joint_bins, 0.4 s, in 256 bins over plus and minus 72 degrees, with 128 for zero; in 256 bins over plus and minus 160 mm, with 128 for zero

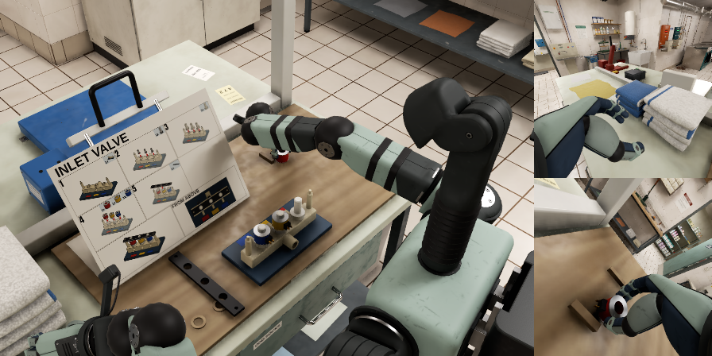R joints 105 -4 -3 43 62 -53 47, 607 -352 39, 0 0 -100, -15 -99 0, 32, tips 13 16 105, 20 61 106, 6 61 106, -9 34 55. L joints 167 81 52 115 84 17 14, 481 440 268, 63 -31 -71, -45 -89 0, 44, tips 13 -11 104, 19 -67 105, 5 -68 105, -8 -33 56. Torso joints 703. Camera -71 648 1060, 43 -59 -68, -81 -59 0

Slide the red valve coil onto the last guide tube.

128 128 128 128 128 128 128 48 129 138 126 128 125 127 128 124 127 128 128 127 128 128 128 128 128 128 128 140 128 128 128 128 128 128 128 128 128 128 128 128 128
